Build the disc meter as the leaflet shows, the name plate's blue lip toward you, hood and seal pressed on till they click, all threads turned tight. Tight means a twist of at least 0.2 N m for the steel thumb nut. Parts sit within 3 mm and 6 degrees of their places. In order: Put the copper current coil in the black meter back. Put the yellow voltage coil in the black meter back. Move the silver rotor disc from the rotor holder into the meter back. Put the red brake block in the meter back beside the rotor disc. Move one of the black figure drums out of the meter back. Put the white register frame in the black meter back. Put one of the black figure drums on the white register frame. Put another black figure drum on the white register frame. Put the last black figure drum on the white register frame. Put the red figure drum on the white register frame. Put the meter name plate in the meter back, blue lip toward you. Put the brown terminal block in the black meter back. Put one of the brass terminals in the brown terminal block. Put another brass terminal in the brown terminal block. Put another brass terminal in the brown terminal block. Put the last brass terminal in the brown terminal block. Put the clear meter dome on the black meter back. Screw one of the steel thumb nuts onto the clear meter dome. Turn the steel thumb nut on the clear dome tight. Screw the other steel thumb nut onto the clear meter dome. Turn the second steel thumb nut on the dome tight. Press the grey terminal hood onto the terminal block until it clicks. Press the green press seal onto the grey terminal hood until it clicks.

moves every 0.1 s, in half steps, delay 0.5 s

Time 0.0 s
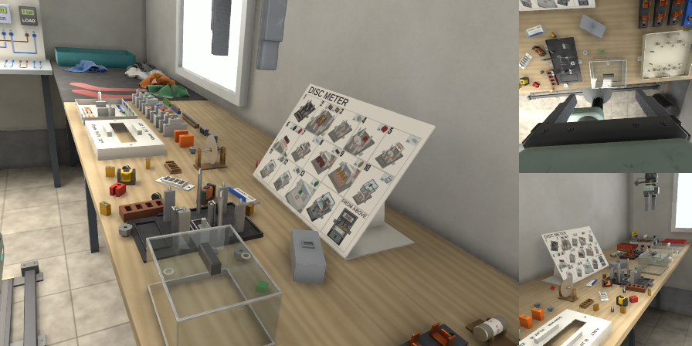C523 R495515361500600500548500412110e405463348

hold
B500503500
B500513500
B500525500
B500537500
B500547501
B500554501
B500559500
B500562500
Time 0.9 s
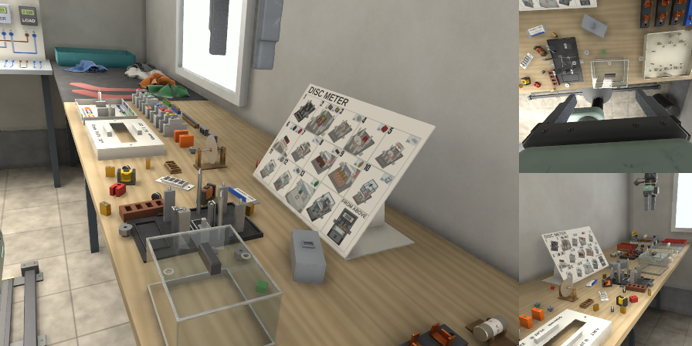C523 R491515368500600500548500412110e403463353

B500562501
B500560501
B500554500
B500547500
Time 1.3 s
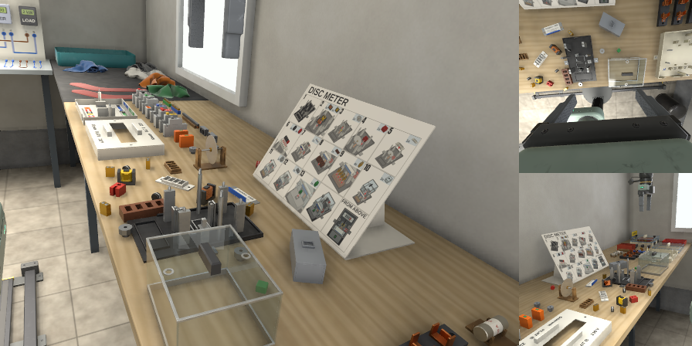C523 R481515386500600500548500413110e392463373

B500538500
B500527500
B500515500
hold
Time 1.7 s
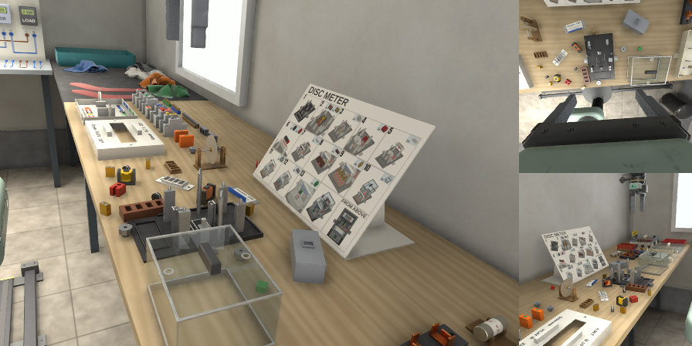C523 R468515410500600500549500413110e378463397

hold
R507518507500508500460 B500500500
R510540519500518500460
R518566532500528500460
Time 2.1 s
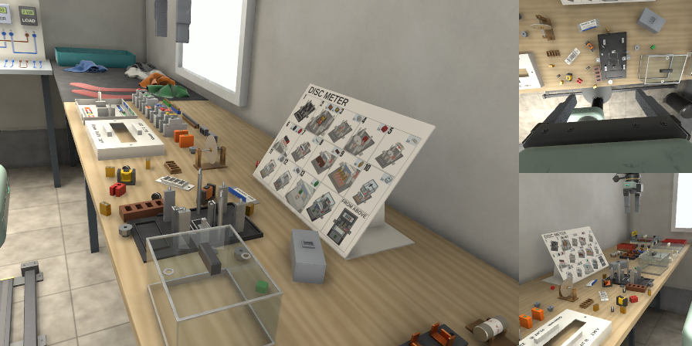C523 R461515422500600500549500413110e372463408

R524582535500538500484
R527590541500542500500
R527590543500542500500
R527590541500542500500
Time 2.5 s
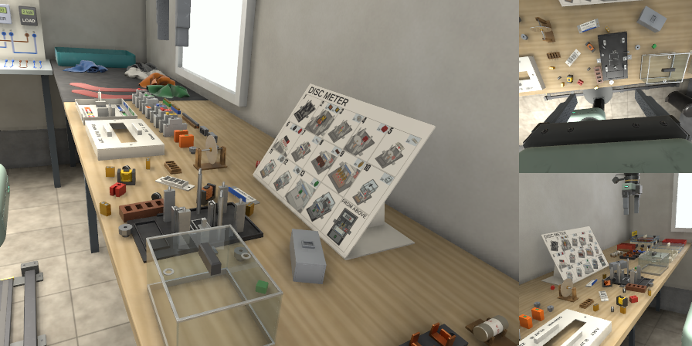C523 R463520424500600500543500409077e373463408

R527592541502542498500
R527592541502542498500
R527590541500542500500
R527590541500540500500
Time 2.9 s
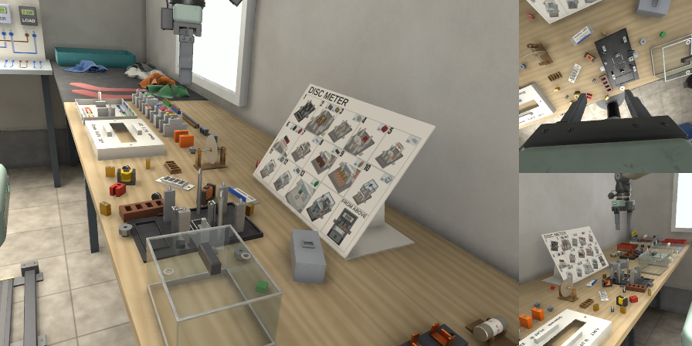C523 R468539432500600500513500401070e382465410

R523590540500538498500
R517590528500530498500
R510588517502516500500
R505582505502506500500
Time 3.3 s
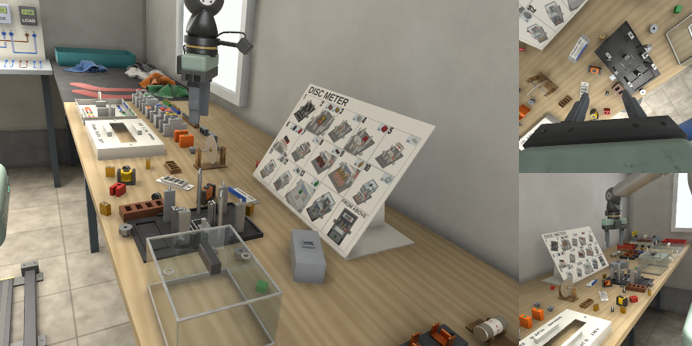C523 R475560442500600500480500402061e394470414

R502572502
R500554500
R498534500
R500516500
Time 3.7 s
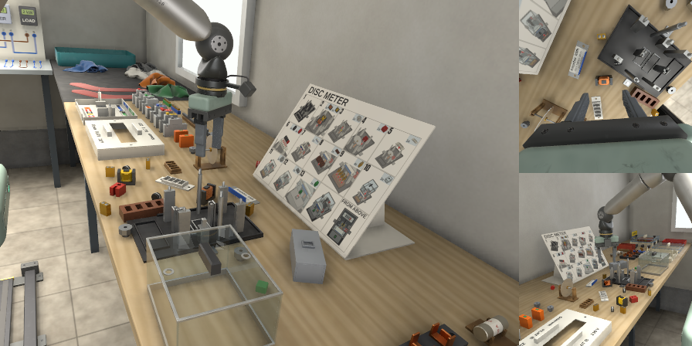C523 R478580448500600500459500409061e405476420

hold
hold
hold
R500518500500502500500
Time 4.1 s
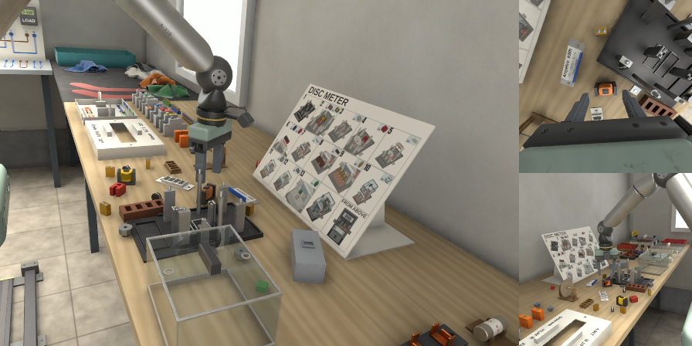C523 R478593448500600500459500409061e411480422

R500534500
R498534500
R498524500
R500514500
hold
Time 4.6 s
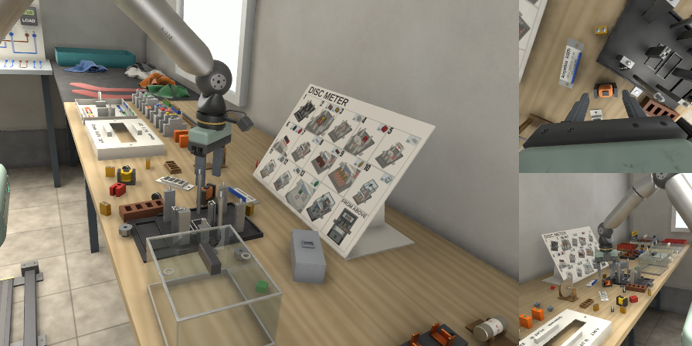C523 R479595448500600500458500409061e412481422

hold
R500500498498500500479
hold
R500500500500500500500
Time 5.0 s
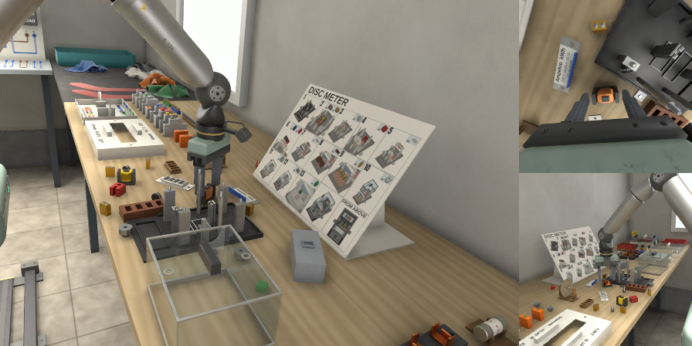C523 R478600448500600500458500409061e414483423

hold
hold
hold
R500478500e491492489
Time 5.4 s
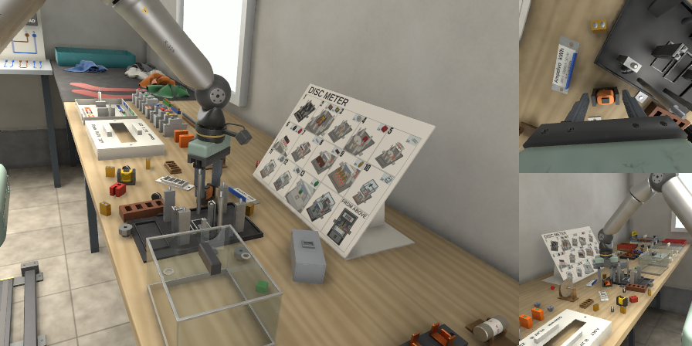C523 R479601448500600499458499409049e414483423

R500452498500498500500e480482484
R499424488500492500500
R498404480500486500500
R495398474500482500500
R494406470500476500500
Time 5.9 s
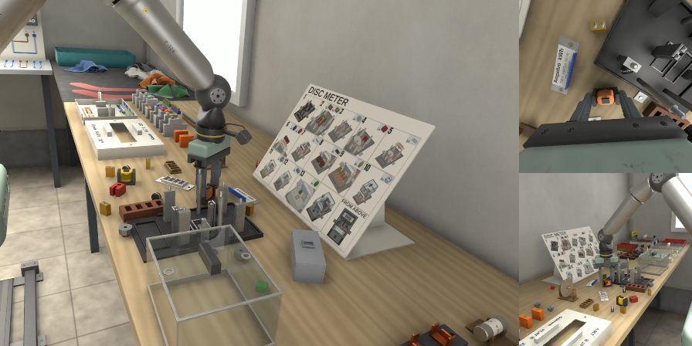C523 R479599448500600500458500409049e414483422

R494430463500470500500
R492452453500466500500
R491476441500456502500
R490492431500446500500
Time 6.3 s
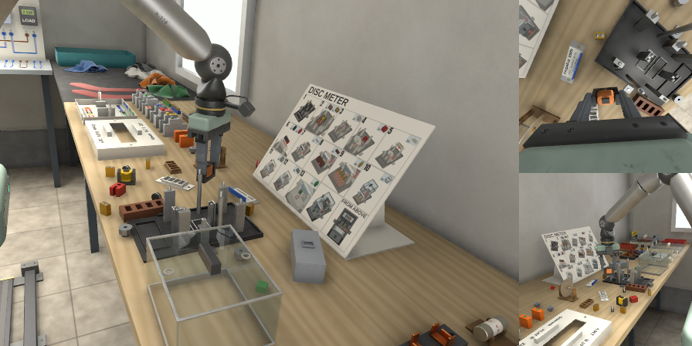C523 R478577443500600500469500405049e404476417

R487504427498446500500
R488510433498450500500
R491532441500454500500
R492552449500460500500
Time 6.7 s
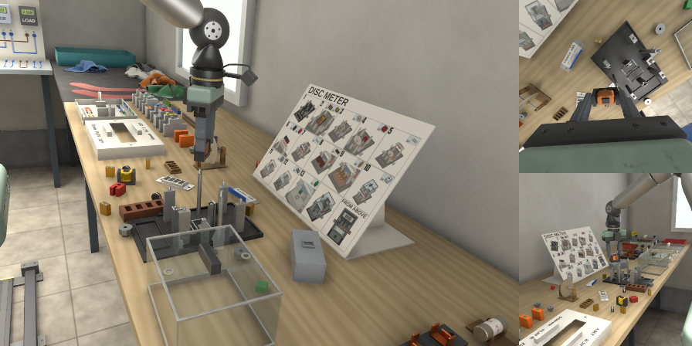C523 R476568432500600500500500400049e397471412

R494558463500470500500
R495554476500480500500
R497540488
R500526496
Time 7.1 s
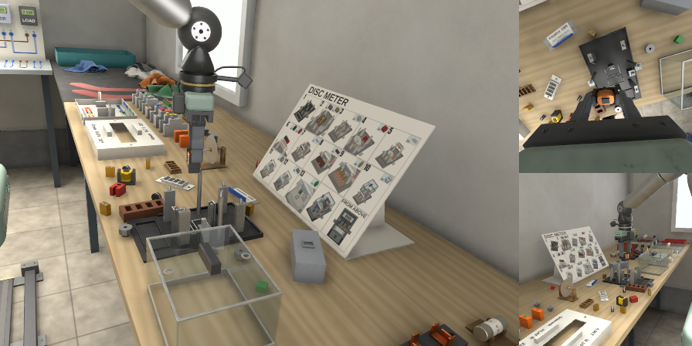C523 R474572419500600500533500406049e395470406

R500512500
hold
hold
R500498500500498500500
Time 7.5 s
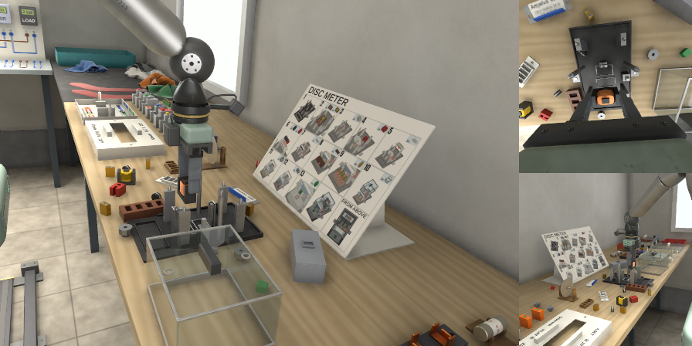C523 R473584413501600500548500412049e399472403

hold
hold
R500518500
R500538500
R500548500
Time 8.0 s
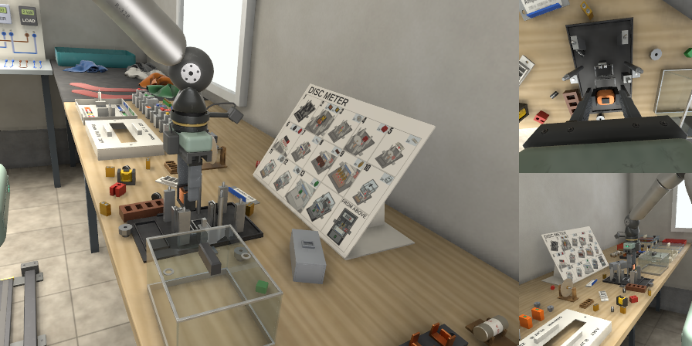C523 R473585413501600500548500412049e400473403

R500546502
R500542502
R500530500
R500514498
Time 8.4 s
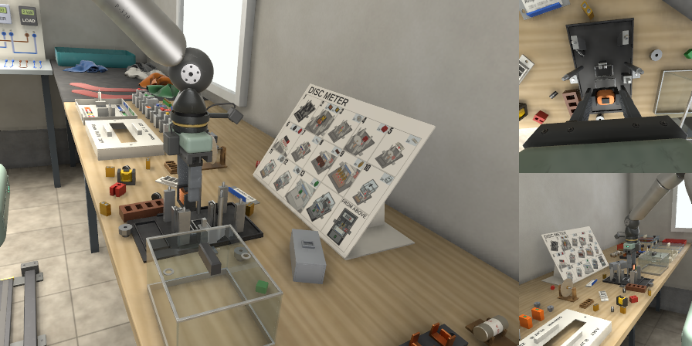C523 R473588413501600500549500413049e403474403

R500504500
hold
hold
R500500500500500500510
